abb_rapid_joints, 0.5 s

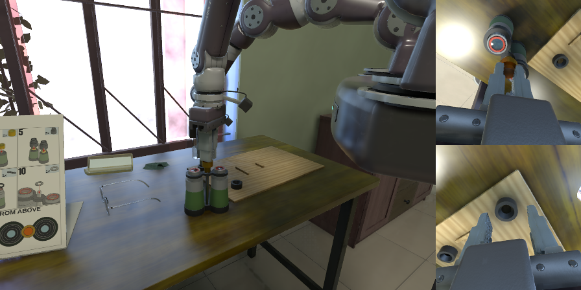R joints 3 74 12 61 1 34 -44, 554 -211 53, 0 1 -100, 66 -76 -1, 52. L joints -30 41 25 89 0 25 30, 418 -15 157, 0 0 -100, 1 -100 0, 14. Torso joints 789. Base. Camera 133 481 382, 44 -84 -33, -88 -47 3
T_ROB_R: MoveAbsJ [2.6,73.7,12.0,60.6,0.5,33.7,-44.0], vmax, fine, tool0;
T_ROB_R: g_MoveTo 51.5;
T_ROB_L: MoveAbsJ [-29.7,41.4,25.0,88.7,0.1,24.9,30.4], vmax, fine, tool0;
T_ROB_L: g_MoveTo 14.4;
Set_torso [789.0];
Set_base [0.0,0.0,0.0];

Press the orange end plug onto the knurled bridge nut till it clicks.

T_ROB_R: MoveAbsJ [2.2,77.0,11.9,58.2,-0.3,33.2,-42.9], vmax, fine, tool0;
T_ROB_L: MoveAbsJ [-29.7,41.2,25.0,88.8,0.1,25.0,30.4], vmax, fine, tool0;
T_ROB_L: g_MoveTo 0.0;
Set_base [-0.1,0.0,0.0];
